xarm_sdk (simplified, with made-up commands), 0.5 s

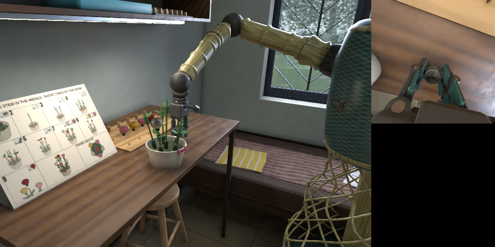R 732 -255 36, 0 -1 -100, -57 -82 1, 37. Camera 839 855 493, -11 -93 -34, -99 11 2
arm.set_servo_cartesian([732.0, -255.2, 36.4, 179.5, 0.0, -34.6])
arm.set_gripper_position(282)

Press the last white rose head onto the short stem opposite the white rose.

arm.set_servo_cartesian([725.1, -227.7, 117.6, 184.7, -2.2, -34.7])
arm.set_gripper_position(209)
